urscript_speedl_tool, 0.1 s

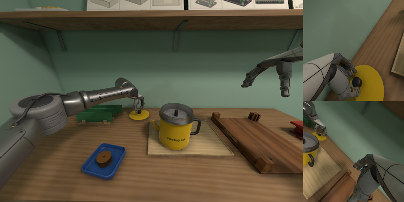R 433 118 380, 0 100 0, -24 0 97, 104, tips 9 -10 133, 25 112 135, 7 113 135, -11 113 131. L -90 360 647, 0 100 1, -52 1 -86, 40, tips 14 -23 134, 26 -79 135, 6 -79 135, -11 -43 71. Base. Head -14 24. Camera 410, 0 41 91, 100 0 0

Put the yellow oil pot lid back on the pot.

speedl(in_tool([0.000, 0.000, 0.000, 0.00, 0.00, 0.00]), a=5) # right
rq_move(0) # right
set_thumb([0.000, 0.000, 0.000]) # right
set_index([0.000, 0.000, 0.000]) # right
set_middle([0.000, 0.000, 0.000]) # right
set_ring([0.000, 0.000, 0.000]) # right
speedl(in_tool([0.003, 0.000, 0.036, 0.00, 0.00, 0.00]), a=5) # left
rq_move(175) # left
set_thumb([0.000, 0.000, 0.000]) # left
set_index([0.000, 0.000, 0.000]) # left
set_middle([0.000, 0.000, 0.000]) # left
set_ring([0.000, 0.000, 0.000]) # left
set_base([0.000, 0.000, 0.00])
set_head([0.00, 0.00])
